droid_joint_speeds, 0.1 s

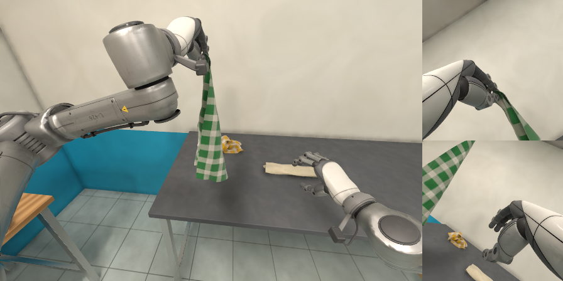R joints 46 87 -75 136 -42 -49 120, 569 -225 1061, 75 25 -62, 58 20 79, 50, tips 13 18 134, 25 84 135, 7 84 135, -11 84 132. L joints 81 54 -47 129 15 -83 74, 640 86 1380, 83 -16 -53, -52 10 -85, 0, tips 19 -50 132, 25 -61 136, 6 -56 134, -12 -53 131. Torso joints 690. Base. Head 6 30. Camera 145 8 1414, 86 9 -50, 10 -99 0

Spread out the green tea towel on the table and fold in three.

[0.00, 0.00, 0.00, 0.00, 0.00, 0.00, 0.00, 0.52, 0.000, 0.000, 0.000, 0.000, 0.000, 0.000, 0.000, 0.000, 0.000, 0.000, 0.000, 0.000, 0.00, 0.00, 0.00, 0.00, 0.00, 0.00, 0.00, 1.00, 0.000, 0.000, 0.000, 0.000, 0.000, 0.000, 0.000, 0.000, 0.000, 0.000, 0.000, 0.000, 0.000, 0.000, 0.000, 0.00, 0.00, 0.00]
